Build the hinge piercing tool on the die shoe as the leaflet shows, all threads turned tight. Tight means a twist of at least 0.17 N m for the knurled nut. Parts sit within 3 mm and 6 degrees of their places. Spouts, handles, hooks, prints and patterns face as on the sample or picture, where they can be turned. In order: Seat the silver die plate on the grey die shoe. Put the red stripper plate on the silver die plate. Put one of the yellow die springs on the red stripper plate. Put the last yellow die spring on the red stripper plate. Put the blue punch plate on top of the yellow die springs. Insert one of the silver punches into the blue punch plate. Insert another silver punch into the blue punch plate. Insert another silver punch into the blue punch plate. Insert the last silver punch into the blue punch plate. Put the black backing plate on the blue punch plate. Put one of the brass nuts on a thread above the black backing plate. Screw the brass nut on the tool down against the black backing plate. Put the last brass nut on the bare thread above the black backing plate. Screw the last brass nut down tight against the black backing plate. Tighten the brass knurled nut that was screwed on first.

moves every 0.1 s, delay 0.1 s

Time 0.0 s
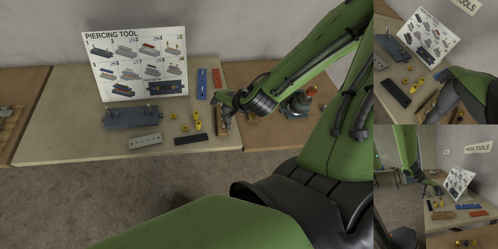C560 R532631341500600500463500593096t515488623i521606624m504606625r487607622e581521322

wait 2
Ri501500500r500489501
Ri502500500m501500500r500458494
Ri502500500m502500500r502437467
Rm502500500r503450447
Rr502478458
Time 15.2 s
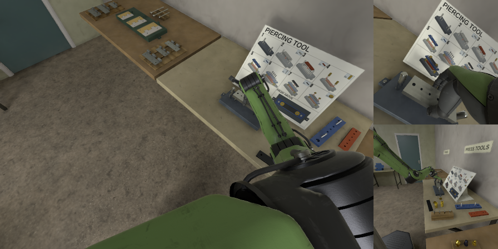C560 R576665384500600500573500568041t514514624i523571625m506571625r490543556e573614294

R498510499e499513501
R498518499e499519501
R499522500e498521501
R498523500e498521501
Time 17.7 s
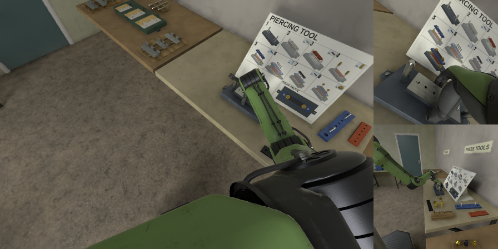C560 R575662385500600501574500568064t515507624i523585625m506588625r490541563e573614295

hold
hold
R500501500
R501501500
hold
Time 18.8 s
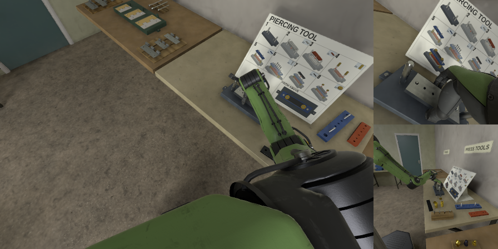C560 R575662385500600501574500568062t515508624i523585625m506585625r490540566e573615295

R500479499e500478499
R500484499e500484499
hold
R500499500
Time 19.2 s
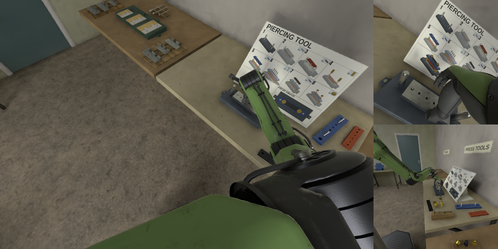C559 R575662385500600501574499568062t515508624i523585625m506585625r490540566e574614295

hold
hold
hold
R498497502t500506500i500495500m500496500
R496496504t500513500i500488500m500488500
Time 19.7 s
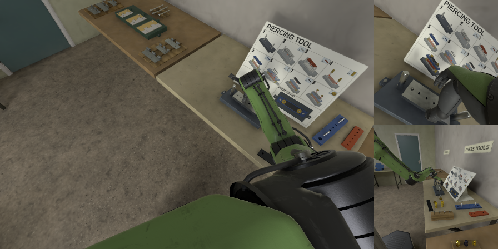C560 R575662385500600501574500568062t515508624i523585625m506585625r490540566e573614295

R493494506500500501500i500488500
R492492507500500501500t500511500i500488500m500488500
R491491508500500501500t500509500i500488500m500489500
R490492508500500502500t500509500i500488500m500489500
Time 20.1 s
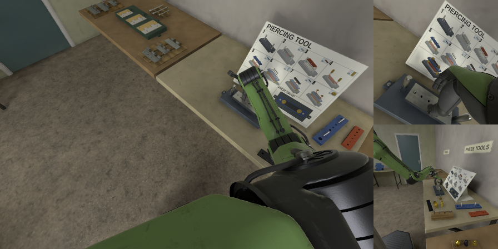C560 R573660387499600501574501568037t515520624i523572625m506573625r490540566e572613297

R491492507t500509500i500495500m500490500
R492492506500500501500t500508500i500495500m500496500
R494493505499500501500t500503500m500497500
R495496504t500503500
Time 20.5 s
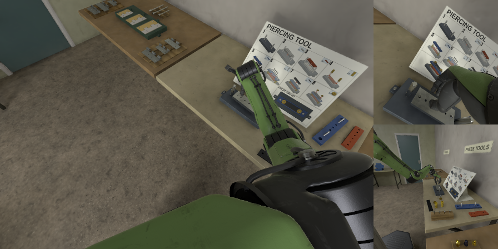C560 R569656390497600500573502568015t515531624i524562625m506561625r490540566e569612300

Rt500503499i500498499m500497499
Rt501513496i499493498m500493498r500500498
Rt500502500i500498500m500499500r500500499
Rt501508498i499496499m500497499r500500498
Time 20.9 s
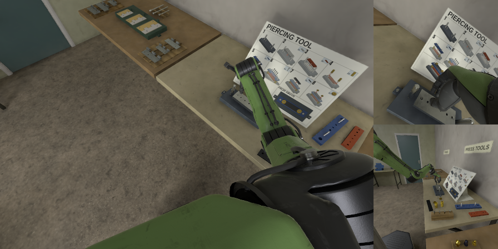C560 R568655391496600500573503568001t516540622i523556624m506556624r490540565e568612302

Rt499494502i501504501m500504501r500500501
R500504500m500503501e500505500
R500513500e500513500
R500521500e500520500
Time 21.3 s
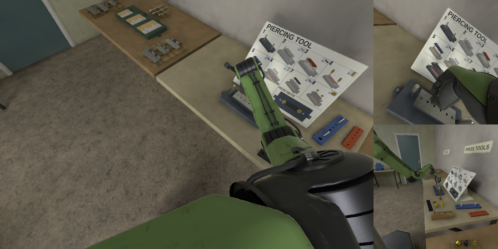C560 R568655391496600500573503568006t515537624i524558625m506558625r490540565e568612302

R499525500e499523499
R499526500e499524499
R499522500e500523500
R499522499e500520499
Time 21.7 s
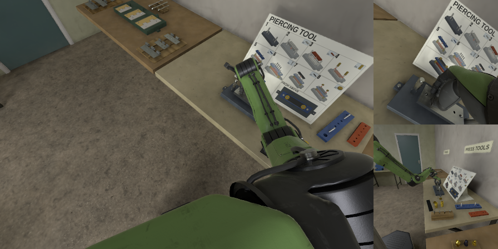C559 R568655392496600500573503568009t514534624i524557625m506559625r490540566e568612302

R500522499498500500500i500503501
Rt501499501
hold
Rt502500501i501504502m500501501
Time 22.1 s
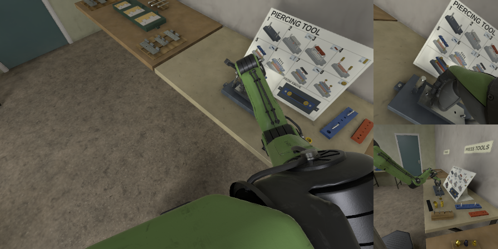C559 R568651393496600502573502568008t513534624i523557624m506559625r490540566e568611304

Rt503499501
Ri502504502
R501518499
R501521499t504498501i502505502e499508497
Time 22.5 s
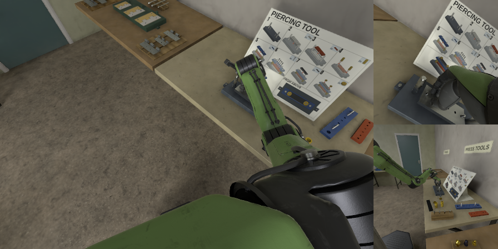C559 R568651393496600502573502568008t514535624i523557625m506559625r490540566e568611304

R501521499
Ri502506502m501501501
hold
Rt505497500
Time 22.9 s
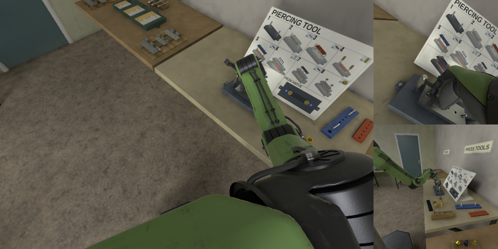C559 R568651393496600502573502568007t514535624i524557625m506559625r490540566e568611304

Ri501507501
Rm500502501
R501512499t502498501i501508502
R501506499i501508502m500503502e499495497
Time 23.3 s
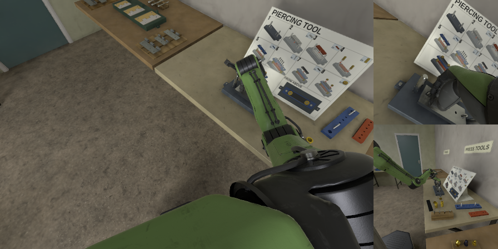C559 R568652393496600501573502568008t517534624i524558625m507558624r490540566e568611304

R501498499t500503500i500502501m500499501e499487497
R501493499t499510497i499496499m499496499r500500498e499484498
R501492499t497501500i500498500m500500499r500500501e500489499
Ri500499500m500502500r500500501
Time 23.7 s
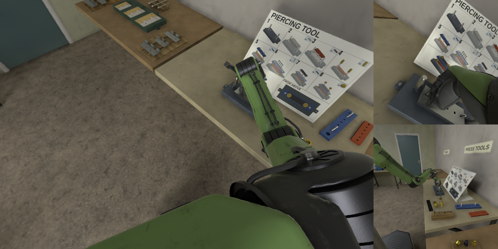C560 R568655391496600500573503568006t517537624i524560625m506558625r490540565e568612301

hold
hold
hold
R499499500
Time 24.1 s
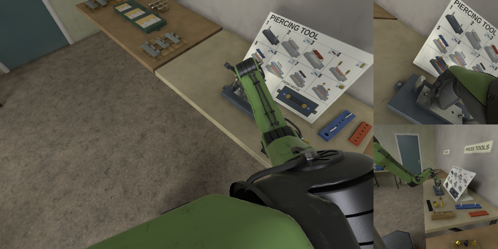C560 R568655391496600500573503568009t515535625i524559626m506559625r490540566e568612301

R500499498
R503500496500500499500
R506501493500500498500
R508501491500500498500
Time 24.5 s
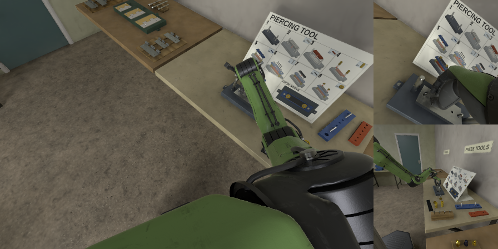C560 R569655391497600500573503568009t515535625i524559626m506559625r490540566e569612301

R508500491500500498500
R506500493500500498500
R503500496
hold
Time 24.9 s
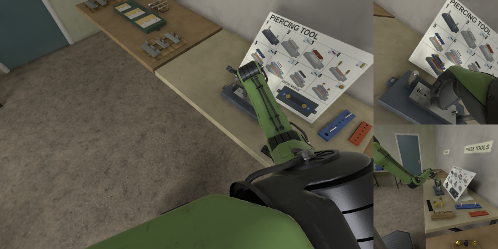C560 R572655387500600500573500568009t515535625i524559626m506559625r490540566e572613298

hold
R500500500
hold
R500502500
R500508500e501508499
R500515499e501516499
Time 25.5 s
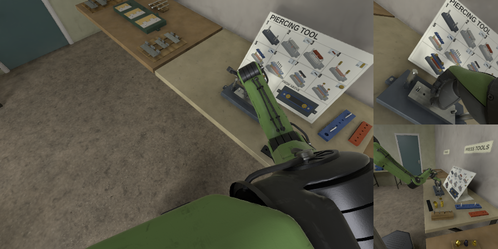C560 R572656387500600500573500568009t515535625i524559626m506559625r490540566e572613298

R500517500e501518500
R501516499t501499500e500513499
Ri500501500e501507497
Rt504497501
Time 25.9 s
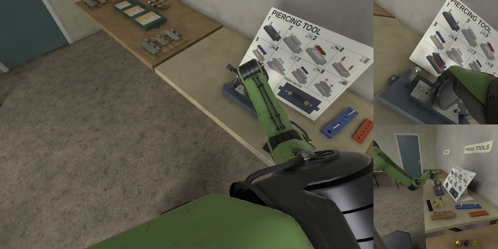C559 R572652389500600501573499568007t512537624i524559625m506559625r490540566e573612300

Rt504497501
Rt505497501
Rt506496501
R504514498t507496502
R504510498i501502501e502498495
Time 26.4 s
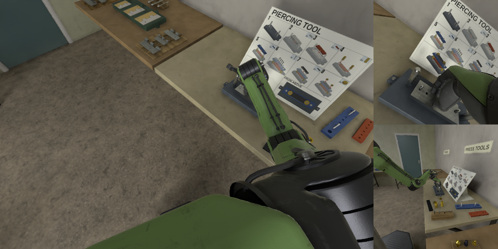C559 R572652389500600501573499568008t512536623i523558625m506559625r490540566e572612300

R504503498t508496502e501491495
R503493498499500500500e502483496
R502482499t505496501e502479497
R501471499t498500500e502476500
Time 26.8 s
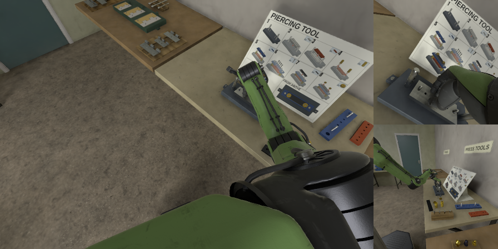C560 R572655387500600500573500568012t520532625i524560626m506559625r490540566e572613297

R501470499t496502499i499499499e502476501
R500473499t496502499e501476500
R501478500i500499500e501477500
R501478500e500477500
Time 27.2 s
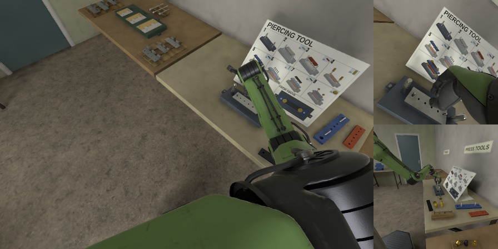C560 R572653387501600500573500568010t516534624i523559625m506559625r490540566e573614298

R500477500t499500500e500477500
R500476499e500477500
R500477499e500478500
R500477500e500478500
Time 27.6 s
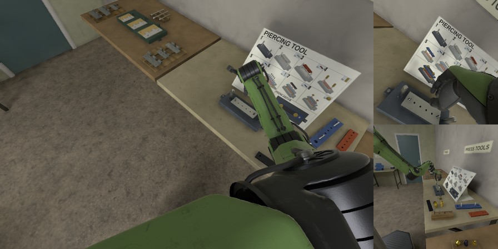C560 R572654387501600500573500568010t515534624i524559626m506559625r490540566e573612298

R500478500e500478500
R500481500e500478500
R500486500e499481499
R500492500e499489499
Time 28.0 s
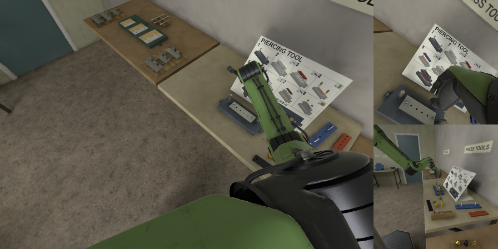C560 R572655387500600500573500568010t515534624i524559626m506559625r490540566e572613298

hold
hold
hold
hold
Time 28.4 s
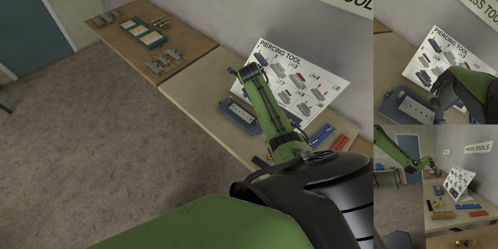C560 R572656387500600500573500568010t515534624i524559626m506559625r490540566e572613297

R505498498500503500500t500496500i500505500m500504500
R512497497500506499500t500488500i500513500m500513500
R521497496500509499500t500480500i500521500m500520500
R528497496500513498500
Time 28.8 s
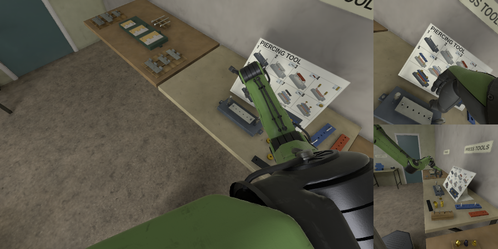C560 R576655386501600500577500564026t515527624i524567626m506568625r490540566e573612298

R534496495500516498500
R536495496500518498500
R537494496499518498500
R536494496499519499500
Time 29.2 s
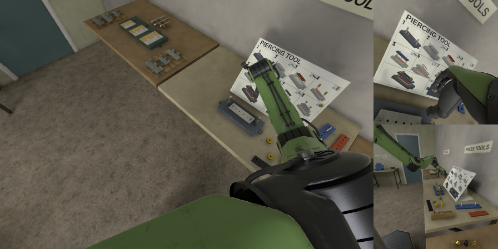C560 R590653385502600499590498544052t515513624i524581626m506580625r490540566e577609299

R536495495500519499500
R537495495500519499500
R537494494500518499500
R537494493500518499500
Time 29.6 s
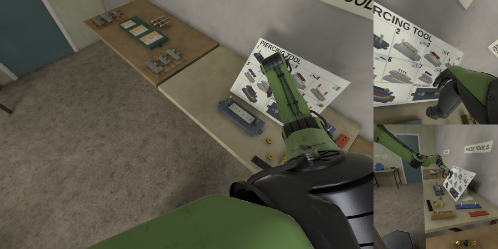C560 R605651383503600498598497518052t515513624i524581626m506580625r490540566e580603304

R538495491500518499500
R539494489500519500500
R543494488500519500500
R544493487501517501500
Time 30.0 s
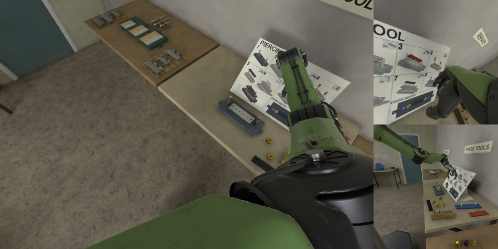C560 R622649379503600497599497490052t515513624i524581626m506580625r490540566e582596309

R540494488502514501500
R533494490502510501500
R522496493502506501500
R513497496
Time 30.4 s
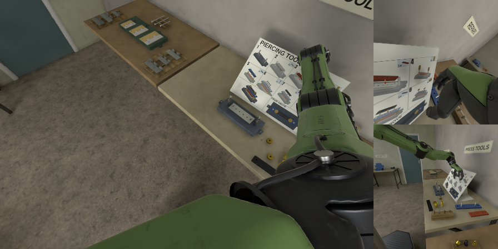C560 R638647375500600499596500472052t515513624i524581626m506580625r490540566e584587314

R505499498501501500500
hold
hold
B501500499
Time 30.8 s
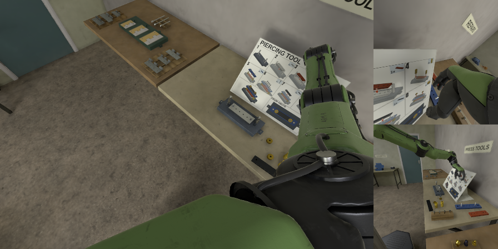C560 R640647375500600500595500470052t515513624i524581626m506580625r490540566e585584315

B506500492
B515500480
R500500500 B526499465
R501501502 B537498451
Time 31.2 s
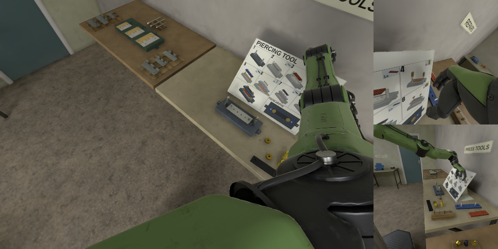C559 R640646375500600500595500470052t515513624i524581626m506580625r490540566e584585316

R501502502 B546498440
R501501501 B553497433
R500501500500500500500 B557496427
R501500499 B559496424
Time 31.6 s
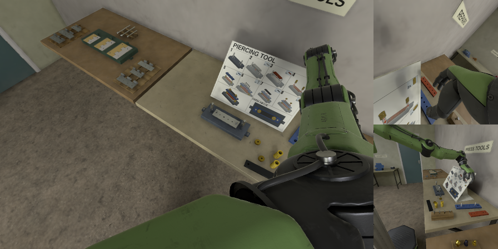C560 R641647374500600500595500470052t515513624i524581626m506580625r490540566e584584315

R501500500500500500500 B558496426
B555496429
B550497435
R500500499 B543497446
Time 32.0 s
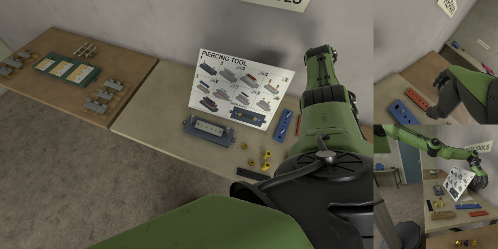C560 R641647374500600500595500470052t515513624i524581626m506580625r490540566e584584314

B535498456
R499499498 B525499469
R499499499 B513499485
R498498499
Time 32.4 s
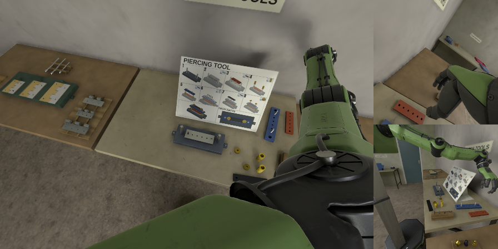C560 R640647374500600500595500470052t515513624i524581626m506580625r490540566e585584314

hold
hold
R500500500
hold
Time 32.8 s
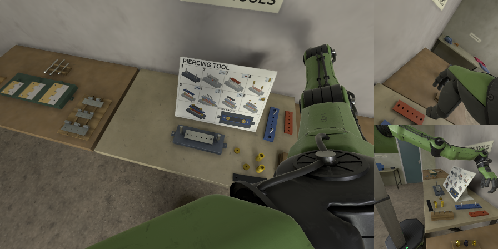C559 R640646375500600500595500470052t515513624i524581626m506580625r490540566e585585316

hold
hold
hold
hold
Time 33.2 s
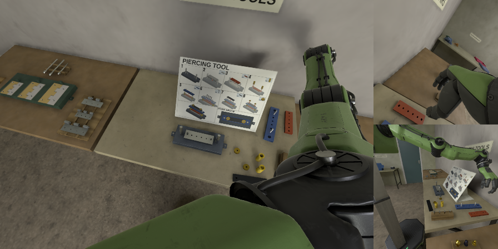C560 R640647374500600500595500470052t515513624i524581626m506580625r490540566e585585315

R500503500e500503500
R500509500e500509500
R500515500e500515500
R500520500e500519500
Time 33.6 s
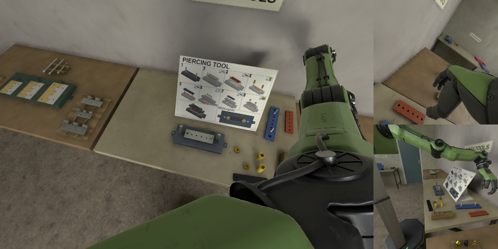C560 R640647374500600500595500470052t515513624i524581626m506580625r490540566e585585315

R500525500e499522500
R500527501e499524500
R499526501e499524500
R499524501e499523500
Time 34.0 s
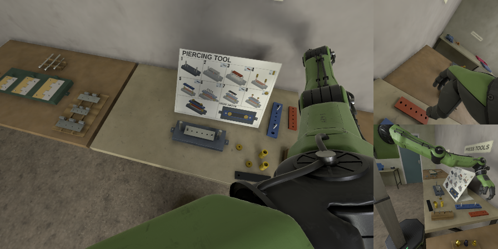C560 R640648374500600500595500470052t515513624i524581626m506580625r490540566e585584315

R500523500e500523500
R500523500e500523500
R500523500e500523500
R500523501e500523500
